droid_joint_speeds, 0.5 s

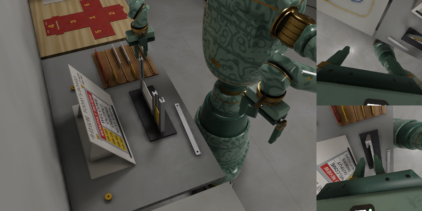R joints 95 46 -98 115 -123 100 -40, 411 -188 279, 1 2 -100, -98 21 0, 26. L joints 119 77 -95 108 153 -137 83, 380 420 440, 0 0 -100, 0 -100 0, 110. Torso joints 424. Base. Camera 903 705 1155, -35 -54 -77, -84 55 0

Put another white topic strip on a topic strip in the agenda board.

[0.09, 0.82, -0.12, 0.12, 0.00, -0.02, -0.69, 0.76, 0.00, 0.00, 0.00, 0.00, 0.00, 0.00, 0.00, 0.00, 0.000, 0.000, 0.000, 0.000]
